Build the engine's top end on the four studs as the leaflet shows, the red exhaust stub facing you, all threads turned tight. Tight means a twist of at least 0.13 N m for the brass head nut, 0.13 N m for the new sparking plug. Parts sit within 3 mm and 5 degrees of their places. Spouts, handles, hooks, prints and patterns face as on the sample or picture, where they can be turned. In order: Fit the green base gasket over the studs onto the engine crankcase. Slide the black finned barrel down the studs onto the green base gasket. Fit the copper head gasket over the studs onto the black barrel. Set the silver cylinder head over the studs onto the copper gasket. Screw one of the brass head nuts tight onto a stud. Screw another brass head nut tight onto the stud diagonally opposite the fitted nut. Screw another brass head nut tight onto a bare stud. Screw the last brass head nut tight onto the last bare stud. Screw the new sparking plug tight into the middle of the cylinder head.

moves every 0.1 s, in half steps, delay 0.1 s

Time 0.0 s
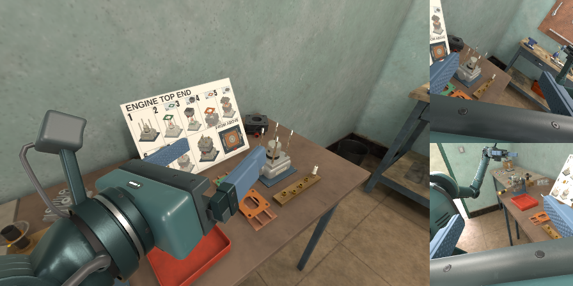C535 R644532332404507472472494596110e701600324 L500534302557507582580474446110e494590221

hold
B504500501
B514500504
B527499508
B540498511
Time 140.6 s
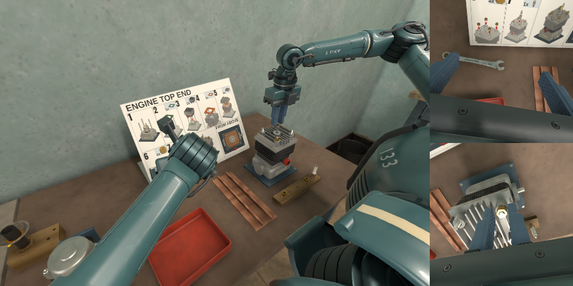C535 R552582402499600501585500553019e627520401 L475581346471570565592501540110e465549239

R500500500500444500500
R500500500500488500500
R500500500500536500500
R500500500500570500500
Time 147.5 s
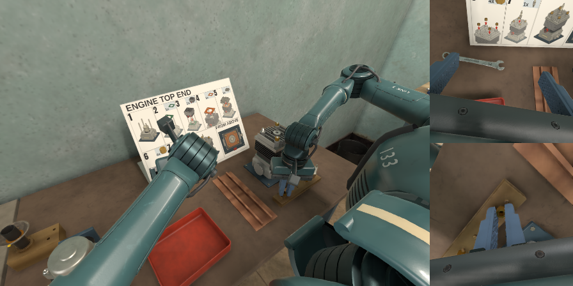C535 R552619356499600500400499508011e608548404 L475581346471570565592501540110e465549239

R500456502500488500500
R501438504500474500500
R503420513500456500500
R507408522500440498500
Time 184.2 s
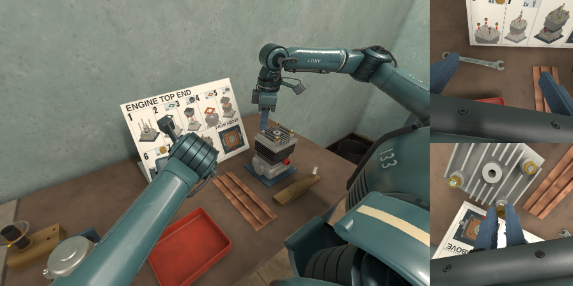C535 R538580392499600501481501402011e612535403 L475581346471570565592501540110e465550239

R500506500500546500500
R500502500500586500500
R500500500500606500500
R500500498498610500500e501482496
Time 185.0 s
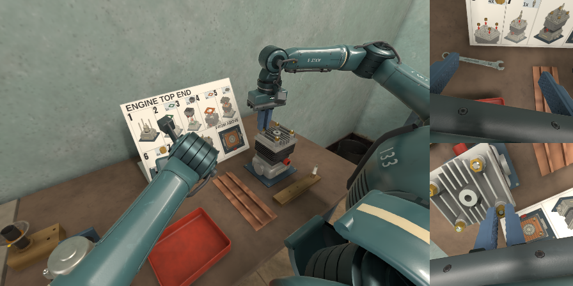C535 R538581393499600501401499484011e612531402 L475581346471570565592501540110e465549239

R499498498500610500500e502478492
R497498497500610500500
R497498497500612502500
R497498497500612502500
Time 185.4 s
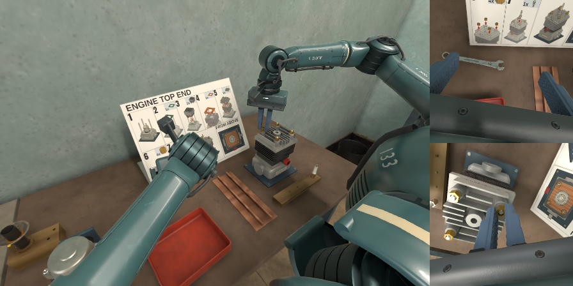C535 R538581393500600501420499560011e613527401 L475581346471570565592501540110e465549239

R496498499500612502500
R494498499500612502500e501476490
R494498499500612502500
R494498499500610502500
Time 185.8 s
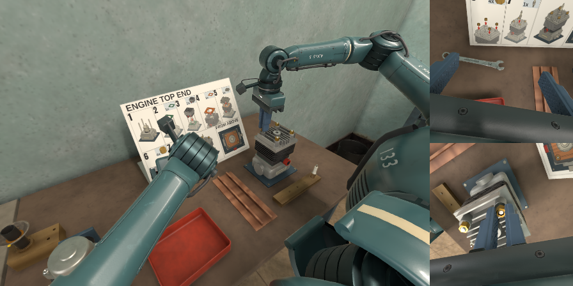C535 R538581392499600501478499598011e613524400 L475581346471570565592501540110e465549239

R494498500500610502500
R494498500500612502500
R494498500500612502500e498474485
R496498501500612502500
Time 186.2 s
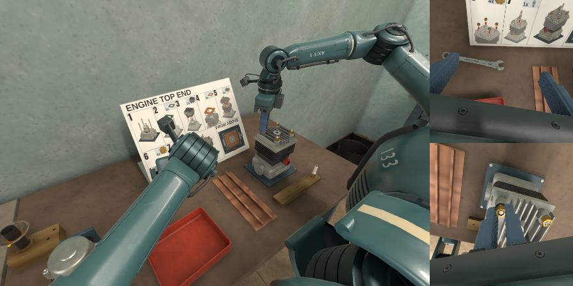C535 R538581392499600501563500577011e613519397 L475581346471570565592501540110e465550239

R495498503500612502500
R495498503500612502500
R495498503500612502500
R495498503500612500500e493470478
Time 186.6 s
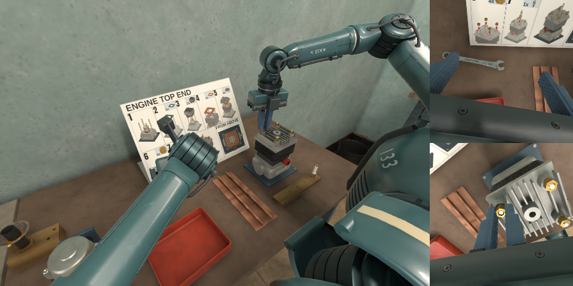C535 R538581392499600501600501508011e612514394 L475581346471570565592501540110e465550239

R497498503500612500500
R497498503502612500500
R497498503500612500500
R497498503500604500500
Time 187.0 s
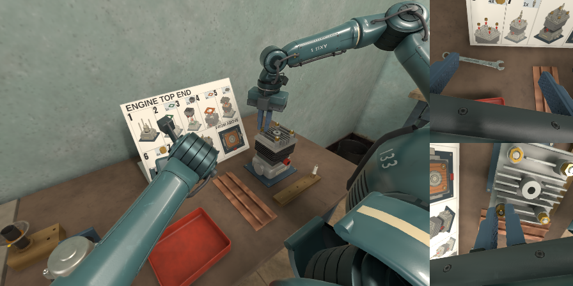C535 R538582392499600501575501433011e611508389 L475581346471570565592501540110e465550239

R499498504500566500500
R500498502502526500500
hold
hold
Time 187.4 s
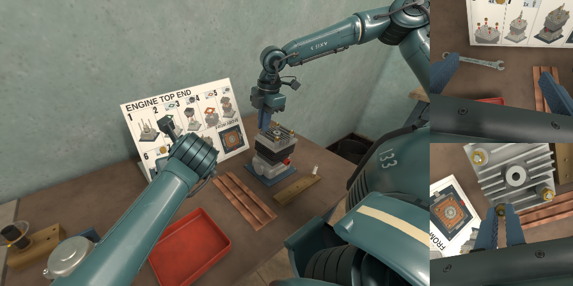C535 R538582392499600501543502410011e610506387 L475581346471570565592501540110e465550239

R500498502500498500510
R500498502500488500508
R500500500500452500500
R500502500502414500500
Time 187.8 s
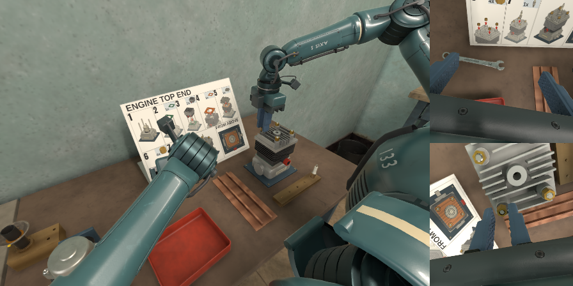C535 R538581392499600501549502413019e611507388 L475581346471570565592501540110e465550239

R500500500502394500500
R500500498500388500500
R500500500500388500500e505522520
R500500500502388500500
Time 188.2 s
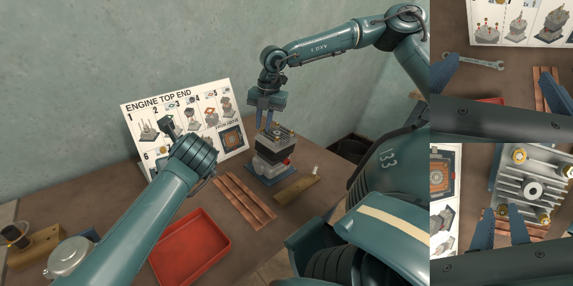C535 R538581392498600501596502471019e612513393 L475581346471570565592501540110e465549239

R500500500502390500500
R500502498500390500500
R500500500500388500500
R502500500500388500500
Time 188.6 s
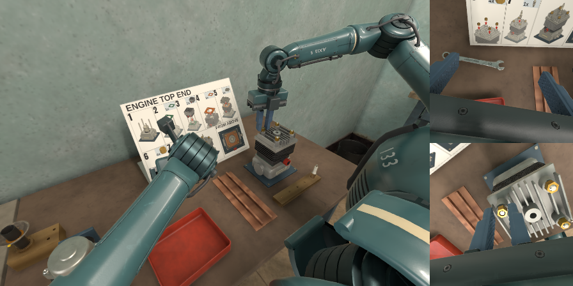C535 R538581392498600501592501539019e613516396 L475581346471570565592501540110e465549239

R500500500502388500500e502518509
R500500500502390500500
R500500498500390500500
R500500500500388500500
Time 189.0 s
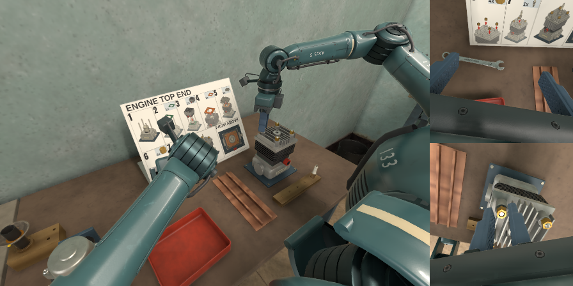C535 R538581392499600501526499597019e613522399 L475581346471570565592501540110e465550239

R500500500500388500500
R500500500502388500500e500514506
R502500500502390500500
R500502500500390500500
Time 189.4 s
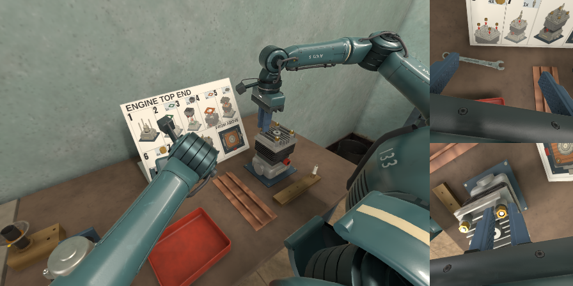C535 R538581392499600501448498585019e613526401 L475581346471570565592501540110e465549239

R500502500500388500500
R500500500500388500500
R500500498500388500500e499512504
R500500500500388500500
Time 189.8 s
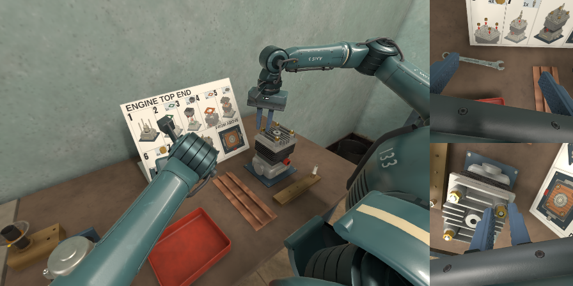C535 R538581392499600501402499522019e613530402 L475581346471570565592501540110e465549239

R500500500502388500500
R500500500502390500500
R500500500500390500500
R500500500500396500489
